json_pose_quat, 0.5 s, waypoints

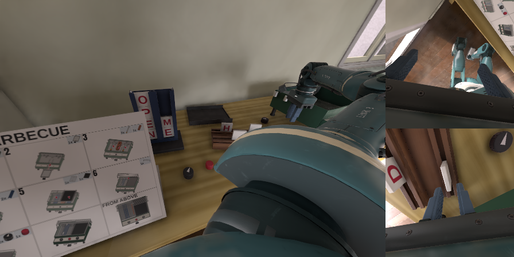R 69 -781 869, -1 1 -100, 59 -81 -1, 25. L 309 288 1110, 0 1 -100, 0 -100 -1, 110. Base. Head -50 36. Camera 86 -67 1192, 52 -62 -59, -77 -64 0
{"right": {"position": [0.069, -0.781, 0.869], "rotation": [0.008, -0.950, -0.312, 0.000], "gripper": 0.025}, "left": {"position": [0.309, 0.288, 1.110], "rotation": [0.003, -1.000, -0.001, -0.001], "gripper": 0.110}, "base": [0.000, 0.000, 0.000], "head": [-0.873, 0.628]}

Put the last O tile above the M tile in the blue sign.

{"right": {"position": [0.058, -0.791, 0.864], "rotation": [0.006, -0.937, -0.348, 0.005]}, "head": [-0.871, 0.626]}
